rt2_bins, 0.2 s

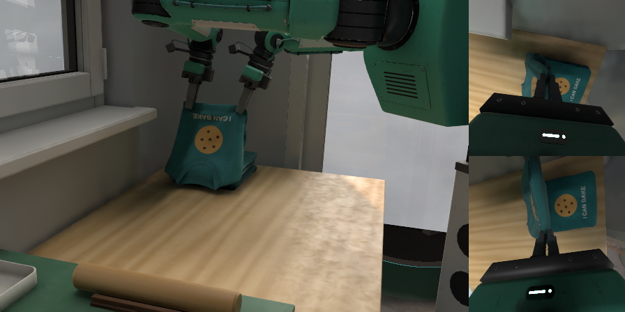R 553 227 982, 16 31 -94, 73 -68 -10, 5. L 654 339 983, 5 20 -98, 72 -68 -10, 7. Base. Camera -681 875 1219, 86 -44 -26, -45 -89 4

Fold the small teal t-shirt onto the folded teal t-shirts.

0 132 124 123 129 130 128 255 132 124 122 129 130 129 241 128 128 128
